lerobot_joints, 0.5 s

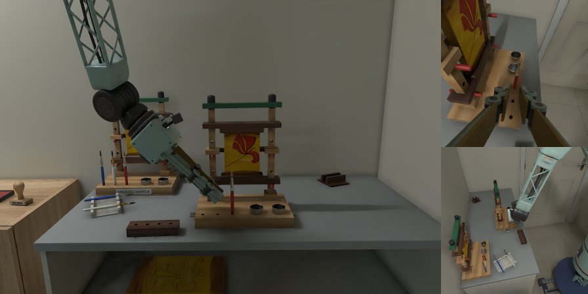R joints -29 35 126 -82 43 152, 710 114 95, 46 -52 -72, -75 -66 0, 21. Torso joints 31. Base. Camera 133 -440 402, 72 65 -23, 67 -74 -2
{"j1.pos": -28.9, "j2.pos": 34.5, "j3.pos": 126.4, "j4.pos": -81.7, "j5.pos": 43.3, "j6.pos": 151.8, "grip.pos": 12, "t1.pos": 30.7, "forward.pos": 0.0, "left.pos": 0.0, "turn_left.pos": 0.0}

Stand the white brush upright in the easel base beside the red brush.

{"j1.pos": -30.1, "j2.pos": 30.7, "j3.pos": 120.2, "j4.pos": -46.5, "j5.pos": 37.0, "j6.pos": 114.1, "grip.pos": 12, "t1.pos": 30.7, "forward.pos": -0.1, "left.pos": 0.0, "turn_left.pos": 0.0}
